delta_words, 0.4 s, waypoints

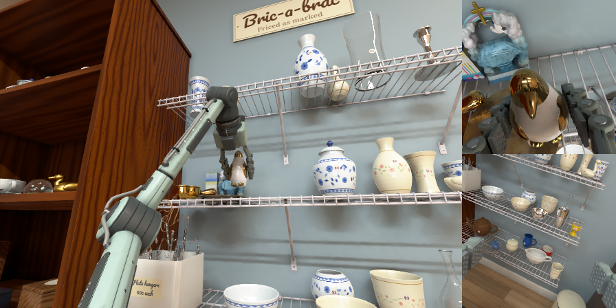R 356 -22 -173, -2 24 97, 100 -4 3, 116. L 26 -133 647, 19 62 76, 97 -1 -24, 55. Camera 1101, 0 -29 96, 100 0 0

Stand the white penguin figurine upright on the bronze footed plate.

R right 0 L left 52 down 18 away 22 ccw 4 close 10
